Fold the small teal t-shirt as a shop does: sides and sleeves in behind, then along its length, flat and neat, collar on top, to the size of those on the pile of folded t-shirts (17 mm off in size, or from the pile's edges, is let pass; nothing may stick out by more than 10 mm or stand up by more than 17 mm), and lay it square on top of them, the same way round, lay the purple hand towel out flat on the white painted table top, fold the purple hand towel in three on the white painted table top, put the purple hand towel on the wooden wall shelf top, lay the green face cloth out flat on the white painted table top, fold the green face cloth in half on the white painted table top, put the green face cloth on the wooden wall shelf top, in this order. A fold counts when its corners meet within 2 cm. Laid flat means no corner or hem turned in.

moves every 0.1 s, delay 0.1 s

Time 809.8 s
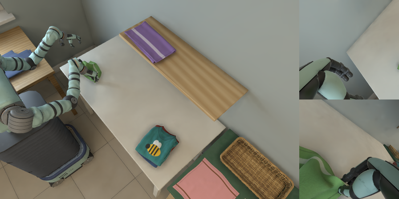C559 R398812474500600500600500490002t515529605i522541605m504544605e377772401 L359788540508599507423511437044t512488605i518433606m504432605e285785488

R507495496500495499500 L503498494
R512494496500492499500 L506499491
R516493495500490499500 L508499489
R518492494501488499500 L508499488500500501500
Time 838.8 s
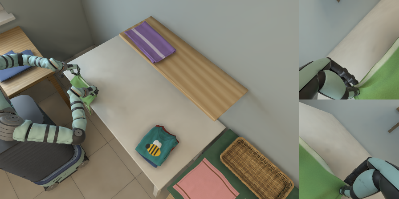C559 R405805440504599511571489570002t512530605i514543605m504544605e401760345 L369805484512599503421511440001t513472605i520459605m503458605e274775491

R517501513500500500500 L517501514
R517501513500500501500 L516501514
R517501513499500501500 L516501513500500501500
R517500513 L517500513499500501500
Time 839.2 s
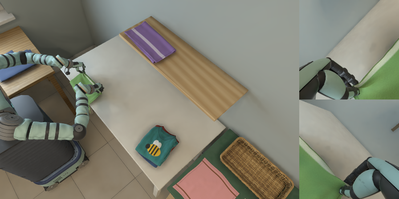C559 R413806446503599510571491570002t512529605i514543605m504544605e401759351 L376806490510599501421509440001t513472605i520459605m503458605e280771491

R516500514500500500500 L517500514499500501500
R517499514499500501500 L517500514
R517499514 L516499513500500500500
R516499513 L516499513499500501500
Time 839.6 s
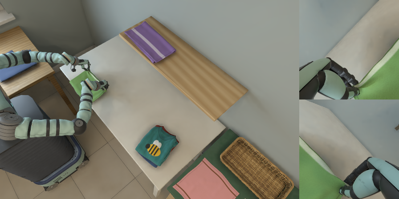C559 R421807453501600508571493570002t512529605i514543605m504544605e401757358 L384807497509600500421507440001t513472605i520459605m503458605e287768491

R514499512500500500500 L515499512
R512498509499501501500 L512498510
R508498507 L508498506500500500500
R504498503 L503498503
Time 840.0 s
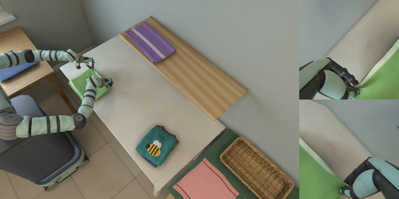C559 R426807457500600507572495570002t512529605i514543605m504544605e400756364 L390807501507600498420505440001t513472605i520459605m503458605e293765489

hold
hold
hold
L499498499
hold
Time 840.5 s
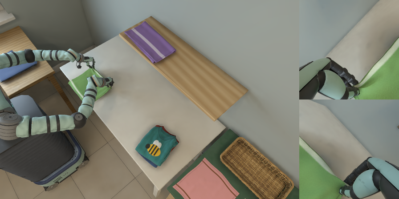C559 R427807457500600507572495569002t512529605i514543605m504544605e400756364 L390807501508600499420505440001t513472605i520459605m503458605e293765489

hold
R501498501 L501498501
R503498503 L504498503501499501500
R505498505499500499500 L506498505
R506499506498500499500 L507499506501499501500
